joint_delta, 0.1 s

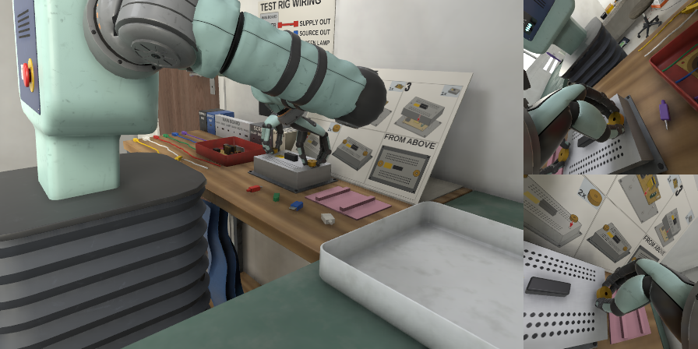R joints 69 32 -70 105 86 -137 165, 479 -74 882, 0 0 -100, 83 -55 0, 17, tips 15 24 105, 20 54 106, 6 53 105. L joints 82 27 -77 57 157 -122 -81, 480 77 881, 0 0 -100, 98 20 0, 17, tips 12 -24 104, 20 -54 105, 5 -54 105. Torso joints 254. Base. Camera -141 -713 1144, 56 76 -32, 80 -60 -1

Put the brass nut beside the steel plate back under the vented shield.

R493507504511478518464501t500499500i500501500m500501500 L496507504507496517512501t500501500i500499500m500499500 B500500500
